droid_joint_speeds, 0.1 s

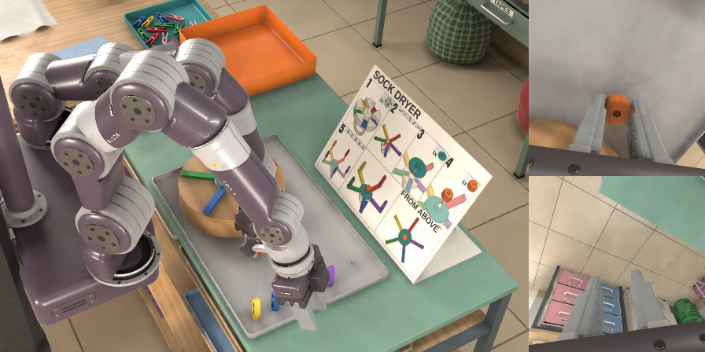R joints 46 -7 37 115 0 19 6, 297 -435 1150, 20 -21 -96, 78 63 2, 33. L joints -39 71 -6 97 0 17 143, 392 -78 898, 0 0 -100, -97 -26 0, 28. Torso joints 862. Base. Camera -159 -1072 2247, 35 62 -71, 87 -49 1

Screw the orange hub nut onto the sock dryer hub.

[-0.01, 0.00, 0.00, 0.00, -0.01, 0.00, 0.02, 0.65, 0.25, -0.62, 0.03, 0.53, 0.01, 0.03, 0.10, 1.00, -0.001, 0.000, 0.000, 0.00]
